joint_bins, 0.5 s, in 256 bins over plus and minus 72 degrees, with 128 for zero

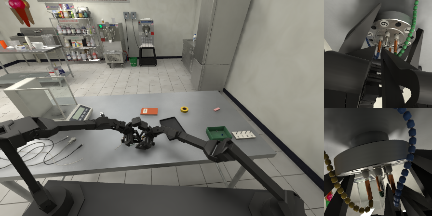R joints 55 62 37 44 42 -57, 397 176 23, 0 80 -59, -100 1 2, 64. L joints 34 8 116 47 34 -76, 385 154 59, 16 -60 -78, 97 26 0, 8. Camera -119 4 663, 81 3 -58, 4 -100 0

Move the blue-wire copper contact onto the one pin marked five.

128 128 128 128 128 128 224 126 123 128 123 133 134 32
